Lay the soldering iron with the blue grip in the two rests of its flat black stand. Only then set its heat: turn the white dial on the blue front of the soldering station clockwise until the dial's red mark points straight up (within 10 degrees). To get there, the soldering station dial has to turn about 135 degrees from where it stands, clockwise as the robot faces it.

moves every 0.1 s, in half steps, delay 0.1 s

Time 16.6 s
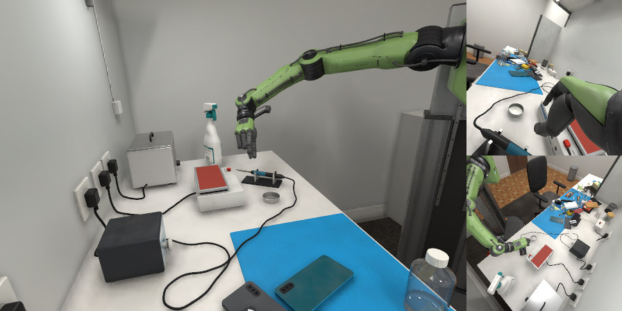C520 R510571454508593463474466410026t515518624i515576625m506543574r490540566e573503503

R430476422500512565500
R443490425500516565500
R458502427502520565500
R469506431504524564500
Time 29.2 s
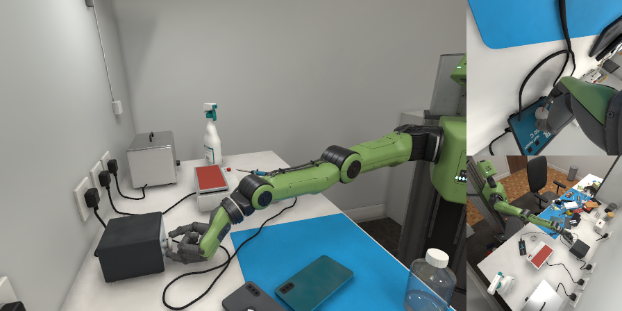C520 R461593369401511510497554416017t515525624i515568626m507545566r490541558e572570419

Rt485507500i514494500m500500502
Rt489509500i509492500r500500502
Rt497509500i502492499m500500502
Rt505510499i496490498
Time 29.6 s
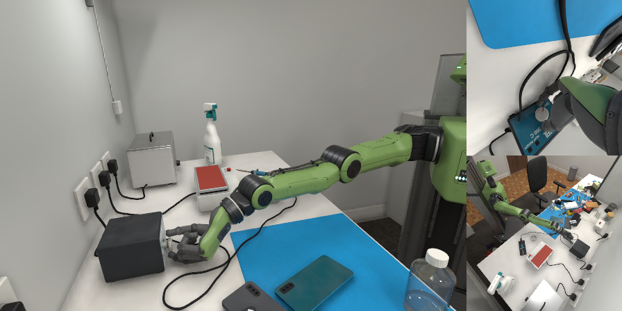C520 R461593369401511510497554416010t499529625i531564626m507545568r490541560e572569419

Rt509511499i494490497
Rt509507500i495492498
Rt509506500i495493498m500500501r500500501
Rt510506500
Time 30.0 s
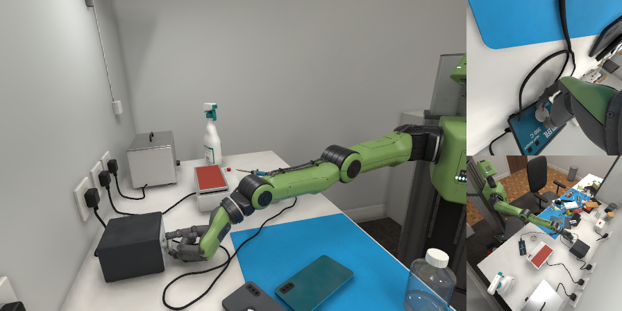C520 R461593369401511510497554416004t500533625i529559626m507545570r490541561e572569419

Rt511506499i494494498
Rt512506498i493494497
Rt513507498i492494497
Rt513509497i493493497
